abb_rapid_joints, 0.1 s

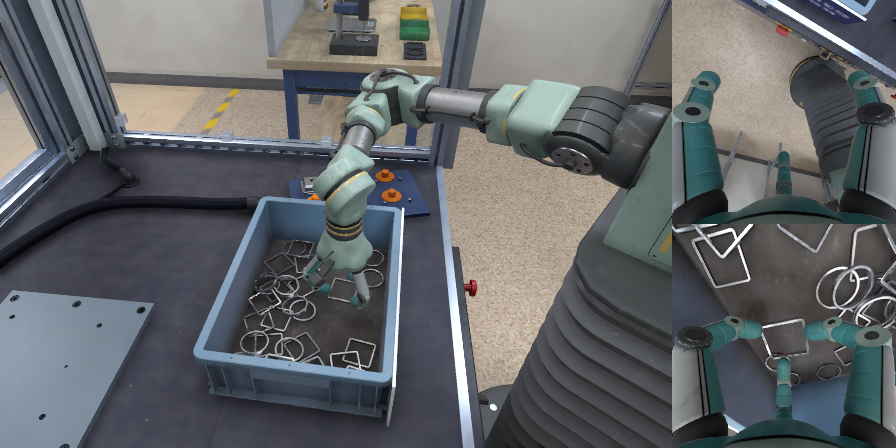R joints -32 79 23 125 -136 106 -77, 290 -461 67, -1 1 -100, -28 -96 -1, 50, tips 0 -35 137, 28 16 135, -27 16 135. L joints 120 25 -94 89 -105 123 -67, 481 108 377, 0 0 -100, 0 -100 0, 142, tips 0 82 147, 71 -41 147, -71 -41 147. Torso joints 383. Base. Camera 702 -101 703, -55 -51 -65, -68 74 0
T_ROB_R: MoveAbsJ [-31.8,79.0,22.8,125.1,-136.1,106.0,-76.9], vmax, fine, tool0;
T_ROB_R: g_MoveTo 50.0;
T_ROB_R: Set_thumb [0.0,-34.7,136.6];
T_ROB_R: Set_index [28.4,16.4,135.0];
T_ROB_R: Set_middle [-27.4,15.6,134.6];
T_ROB_L: MoveAbsJ [120.2,25.2,-94.1,89.1,-105.4,123.0,-67.5], vmax, fine, tool0;
T_ROB_L: g_MoveTo 142.1;
T_ROB_L: Set_thumb [0.0,82.0,146.6];
T_ROB_L: Set_index [71.1,-41.1,146.5];
T_ROB_L: Set_middle [-71.1,-41.1,146.5];
Set_torso [382.8];
Set_base [0.0,0.0,0.0];

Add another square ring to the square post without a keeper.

T_ROB_R: MoveAbsJ [-39.2,74.5,37.8,124.9,-140.0,116.9,-82.0], vmax, fine, tool0;
T_ROB_R: g_MoveTo 35.0;
T_ROB_R: Set_thumb [0.0,-22.7,131.5];
T_ROB_R: Set_index [16.3,7.5,128.0];
T_ROB_R: Set_middle [-15.4,8.6,128.6];
